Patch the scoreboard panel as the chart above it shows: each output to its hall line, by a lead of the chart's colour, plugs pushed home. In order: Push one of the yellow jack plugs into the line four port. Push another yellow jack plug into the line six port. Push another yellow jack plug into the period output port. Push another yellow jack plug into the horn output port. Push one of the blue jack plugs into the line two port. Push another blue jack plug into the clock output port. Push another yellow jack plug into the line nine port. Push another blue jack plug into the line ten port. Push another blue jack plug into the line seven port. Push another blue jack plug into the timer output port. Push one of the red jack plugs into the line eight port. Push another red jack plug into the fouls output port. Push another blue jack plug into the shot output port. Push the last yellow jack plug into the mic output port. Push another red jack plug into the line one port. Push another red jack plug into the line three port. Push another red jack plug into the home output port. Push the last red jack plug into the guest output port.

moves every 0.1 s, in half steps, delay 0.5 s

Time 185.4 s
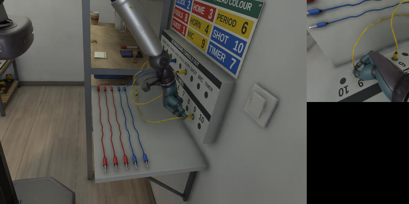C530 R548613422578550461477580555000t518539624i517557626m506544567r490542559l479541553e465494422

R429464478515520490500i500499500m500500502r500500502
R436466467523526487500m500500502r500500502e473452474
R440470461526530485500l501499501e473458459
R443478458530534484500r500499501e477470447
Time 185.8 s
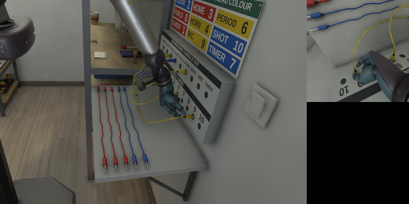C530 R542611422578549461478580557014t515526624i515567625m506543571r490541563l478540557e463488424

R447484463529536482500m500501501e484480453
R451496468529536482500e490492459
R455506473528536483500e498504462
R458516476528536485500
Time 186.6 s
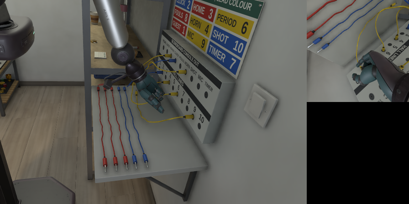C530 R522604411571549449514561578013t515527624i515567625m506544574r490540566l479539559e455476414

R471534481526538485500
R472538483525540486500
R474540484525540488500
R477542485523540489500e515554468
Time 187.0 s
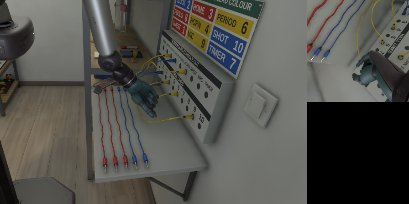C530 R516608408563552443536545581013t515527624i515567625m506544575r490540566l479539559e457480408

R480542486523540489500
R482544488524542491500
R487546488524542491500
R496548489524542491500
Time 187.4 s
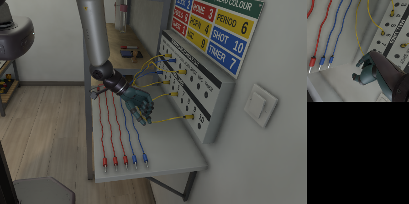C530 R511615404554556437557530576013t515527624i515567625m506544575r490540566l479539559e460488403

R505548491523542493500
R517550493521542494500e511558483
R528552495522542496500e510560487
R533550498520540496500
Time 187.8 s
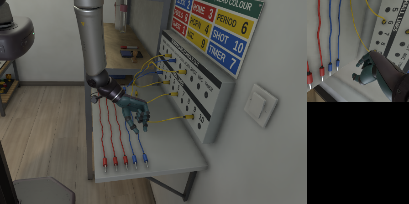C530 R508623402542563434576516563013t515527624i515567625m506544575r490540566l479539559e462497398

R533544498518536497500
R526534501514528497500
R518524502510520498500
R509512501
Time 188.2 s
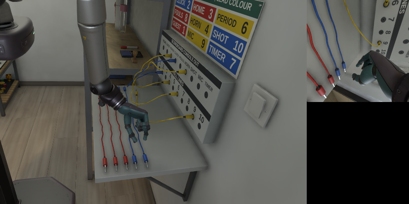C530 R510632401528570434590505544013t515527624i515567625m506544575r490540566l479539559e464507395

R504506500504504499500
R500500500
hold
R497498499500500500500
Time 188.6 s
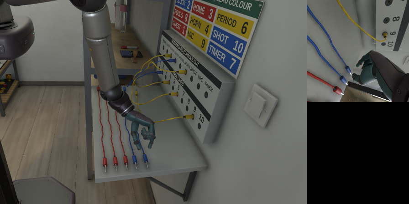C530 R515638401517576437596501527013t515527624i515567625m506544575r490540566l479539559e465514396

hold
hold
R502510493
R503524486
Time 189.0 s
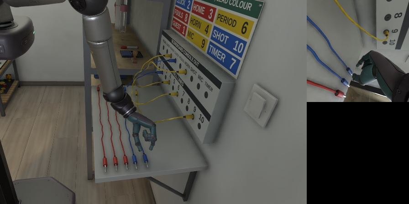C530 R515639401516577438597500525013t515527624i515567625m506544575r490540566l479539559e465515396

R502534482
R502536482
R499532487
R501524491
R499514498
hold
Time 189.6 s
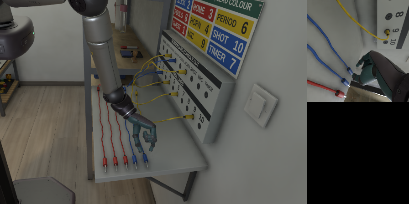C530 R516642399516577438597500525013t515527624i515567625m506544575r490540566l479539559e465518395

hold
hold
hold
hold
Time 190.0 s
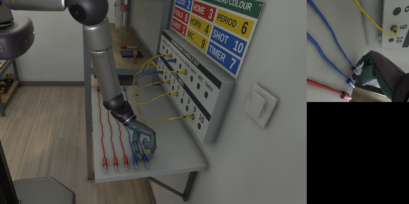C530 R516647397516577438597500525013t515527624i515567625m506544575r490540566l479539559e465522395

hold
R496500501
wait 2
Rt501505500i500497500
R498502501
Ri500496500
Rt500504500i500496500
Rt501504500
Rt501504500i501495500
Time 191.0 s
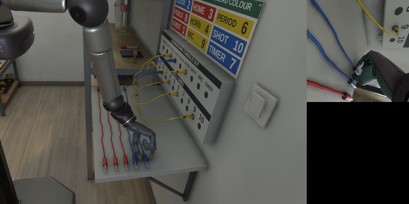C530 R516648397516577438597500525013t514527624i515567625m506544575r490540566l479539559e466523395

Rt501504500i501495500
Rt501504500i501494500
Rt501500500i500496500
Rt501512496i502486495m500500498r500500499l500500499
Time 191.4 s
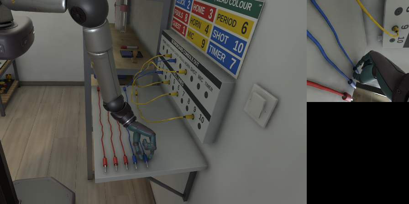C530 R516647398516576438597500525007t514532624i515564625m506544575r490540566l479539559e466523395

Rt503524490i505474489m500500497r500500497l500500498
Rt504532484i507467482m500500497l501500497
R495502498i507468483m500500497r500500497
Rt504531485i507467483m500500497r500500497l501501497
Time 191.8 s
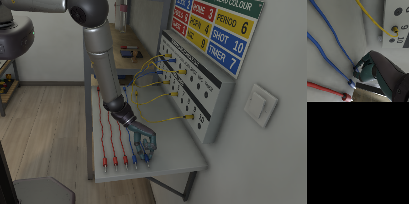C530 R516647398517576438597500525003t515535625i515562627m506544575r490540566l479539559e466523396

Rm500500497r500500497
Rm500500497r500500497l500500498
R496494500m500500497r500500497l500500498e497496493
R496480500501498502500
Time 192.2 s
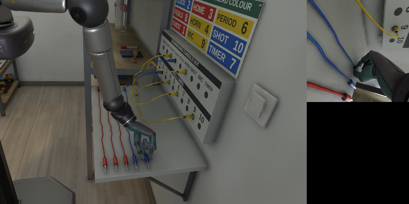C530 R516647398517576438597500525000t515537624i515560626m507544572r490540563l479539557e466523395

R496460500500492504500m500500497r500501498l500501498
R496438500498486507500t503525489i505474488m500500497r500501498
R491428504498476511500t501517494i503482493m500500497l500501498
R490424506497468514500t501514495i503484494m500500497r499501498e480408488
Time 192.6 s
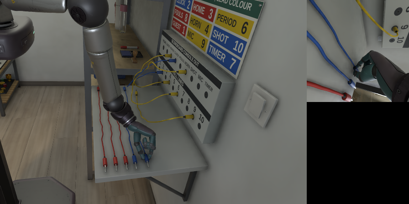C530 R516647398517576438597500525000t515537624i516560626m507544568r490540560l479539554e466523395

R485430510496462517500m500501498l500501499e477414485
R483436511496458517500r499502499e473418487
R482442514496456517500l500501500e474428489
R482446514494454517500r500502500e472432489
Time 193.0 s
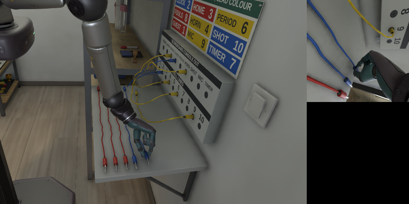C530 R516641398517577438595503530000t515537624i516560626m507544564r491541557l479540552e464513394

R482448514493454516500e470436488
R486450514493454516500t502516495
R493452509495454515500
R505456507494454513500
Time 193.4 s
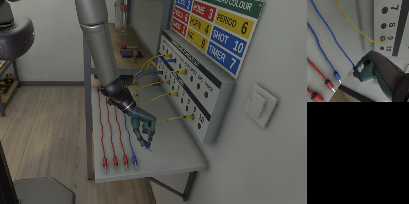C530 R514629400524577441586512550002t515536624i516560626m507545562r490542556l478541551e460499392

R516462502494454511500
R529468497493452509500
R538474494492452507500t502519493i503481493
R546476491493452505500t502523491i503478491
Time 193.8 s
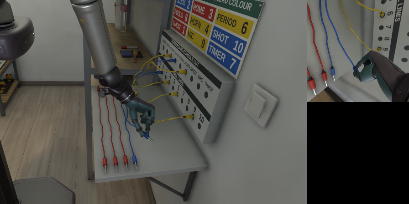C530 R512621402532578446568522570002t515536624i516560626m507545562r490543556l478542551e455489390

R549480494493452503500t503526489i504475489
R552484495492452501500t503529487i505472487
R558488499492452497500t504531485i506469485
R563494501491454495500t504532484i506468484
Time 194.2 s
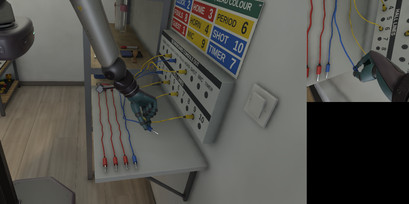C530 R515615403541578453544528585002t515536624i516560626m507545562r490543556l478542551e450485384

R569500505493454492500
R572504508493454492500e504592466
R571508511494456491500t503528487i505470486e511594479
R566508511494460491500t504530485i506469484e514584492
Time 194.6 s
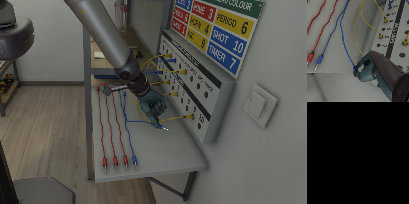C530 R524612402551577462518533592001t515537624i516560626m507545562r490543556l478542551e446492373

R555506509495466493500t503528487i505470486e513570499
R540504508498474494500t502521492i504477491r500500499e510554503
R524502506499484496500t501514495i503484494e509532505
Re503516503
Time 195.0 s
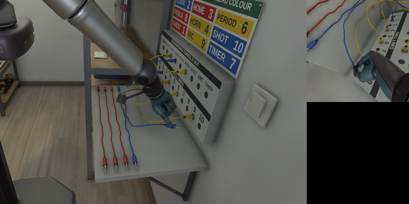C530 R537612404563573474494537593000t516537624i516560626m507545562r490543556l478542551e446507366

hold
hold
hold
hold
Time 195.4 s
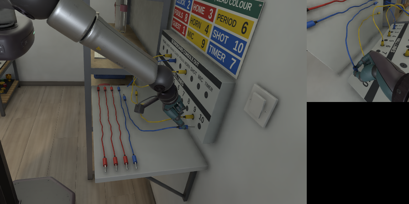C530 R546613405569570485478540589001t516537624i517560626m507545562r490543556l478542551e448517366

hold
R498496501
R499496503
hold
hold
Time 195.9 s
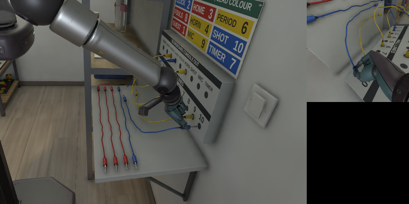C530 R547613406570570486477540589001t515536624i516560626m507545562r490543555l478542551e448518366

hold
R501496502499498503500
R505496502498498505500
R511496502
R514496503
R512498504
R510498505
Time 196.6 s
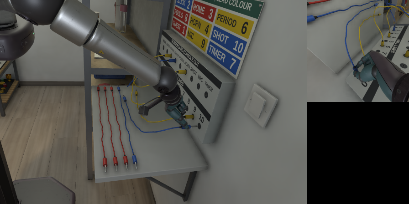C530 R547613406570570486477540589001t515536624i516560626m507545562r490543555l478542551e449517367

hold
hold
hold
R498496501500498500500
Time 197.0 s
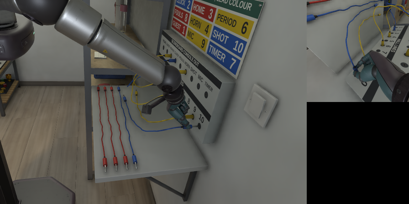C530 R550613406569571486475540588001t515536624i516560626m507545562r490543555l478542551e451518369

hold
hold
hold
hold
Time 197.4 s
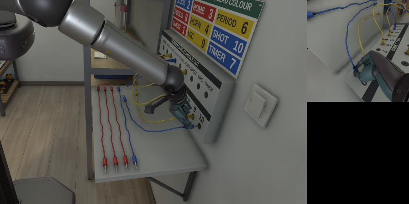C530 R551613406569572486475540588001t516536624i516560626m507545562r490543555l478542551e451519370

hold
R503500501
R508500503
R513500506
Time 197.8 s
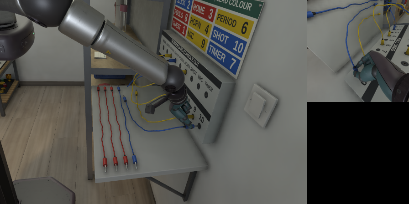C530 R551613406569572487475540588001t516536624i516560626m507545562r490543555l478542551e451519370

R516498507
R516496507t501517494i502483494
R515496505t501521492i503480492
Rt501524490i504477490
R505498502t502527488i505473488
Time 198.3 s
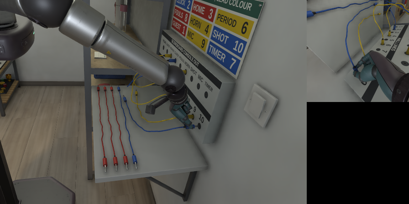C530 R552613407568572487474540588001t516536624i516560626m507545562r490543555l478542551e452520371

Rt502530486i506471486
Rt502532484i506468484
hold
hold
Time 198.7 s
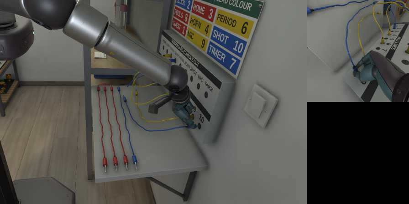C530 R554613407568572487474540588001t517536624i516560625m507545562r490543555l478542551e453521372

R501498502t500517494i502483494
R496500501t500499500i499500500
R492500501t500498500i499502500
R487500499t500496500i500504500
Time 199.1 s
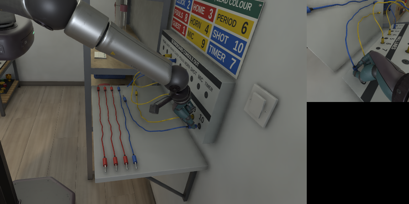C530 R554613407568572487474540588000t517537624i516560625m507545562r490543555l478542551e453521372

R472500494t500494500i500505500m500500502r500499502l500499501
R460500490t499494500i500503500m500499507r500498506l501497503
R465498492t499496500m500499505r500499504l500499504
Rt499499500i500499500m499499507r500497504l500499503
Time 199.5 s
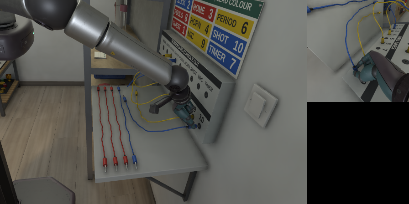C530 R554613407568572487474540588003t517535624i515561626m507545562r490543555l478542551e453520372

Rm499501504r500499505l501499505
hold
Rm500500502r500501503l501500504
Rm500500502r500500502l500500502
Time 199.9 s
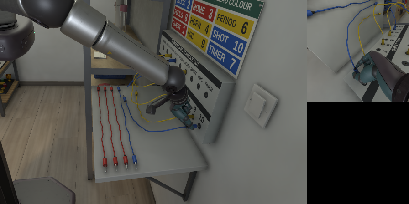C530 R549613406569572487475540588011t516528624i515566626m507544567r490541560l478540553e450518369

Rt499505500i500494500m500499503
hold
Rt499505500i500493500
Rt500505500i501493500
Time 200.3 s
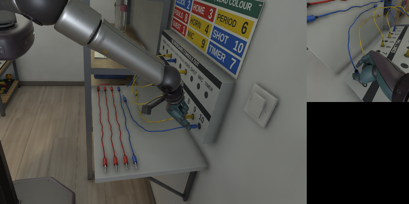C530 R548613406569572487474540588011t516529624i516565626m506544572r490540565l479539559e450518368

Rt500505500i501493500
Rt500505500i501493499
Rt500505500i500498499
Rt500505499i501492498
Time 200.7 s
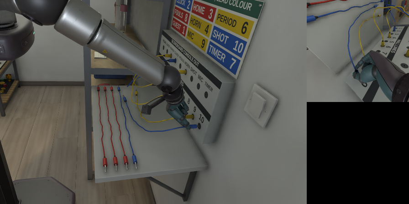C530 R548613406569572487474540588003t515533624i516559626m506544574r490540566l479539560e450518368

Rt501512496i502485495m500500497r500501498l500501498
Rt502517493i504478492r500500497l501500497
R503498501t502519492i504478491m500500497r500500497l501501497
R509498501m500500497r500500497l501501497
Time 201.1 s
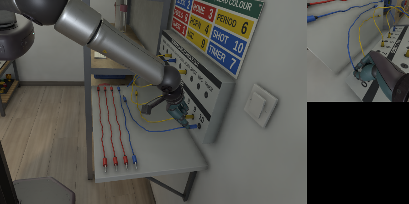C530 R548613406569572487474540588000t515537625i516555626m506544574r490540566l479539560e450518368

R519498503t501517494i503483493m500500497r500500497
R527498504t501515495i502486494m500500497r500500497l500500498
R535496508t501516495i502484494m500500497r500500497l500500498
R542496507
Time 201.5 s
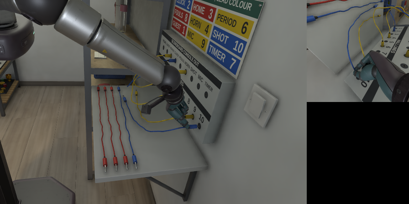C530 R548613407569572487474540588000t515537625i517551626m506544571r490540563l479540556e450518368

R544496509t498509497i502490496m500501498r500501499l500501499
R541498506m501500500
Rm500500501r500501501l500500501
hold
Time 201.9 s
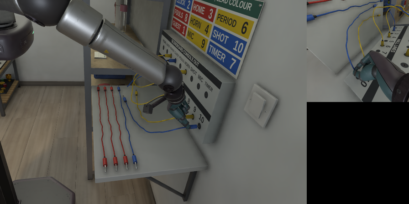C530 R549613407568572487474540588000t518537625i516552626m506544568r490540560l479540554e451519370

hold
hold
Ri501490497m500500501r500500501l500500501
hold
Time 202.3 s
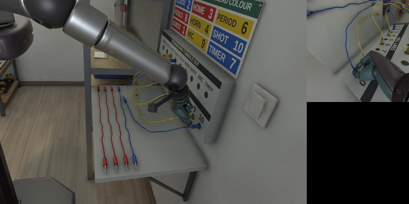C530 R552612408568573487474540588000t519537625i517552626m507544567r490541559l479541553e453520372

R514500499t497506498i500494498m500500502r500500502l500500501
R505500496t497498499i499504500m500500504l501499503
R488496492t496492500i498513500m500500505r499500502l500499504
R470490490499502498500t496491500i497518501m500500505r499500502l501499503
R452484493500504500500t498492500i498516498r500500502l500500502
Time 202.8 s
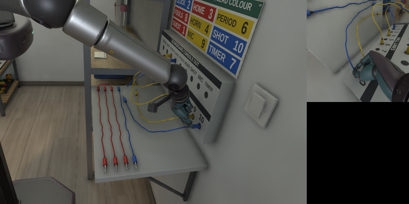C530 R552612408568573487474540588000t519537625i517552626m506544568r490541560l478540555e453520372

R435478499501508502500i499507499r500500502
R427474505501518504500t500499500i500501499l500500501
R425476510503526507500i500499500r500499501
R428480513506534510500r500499501
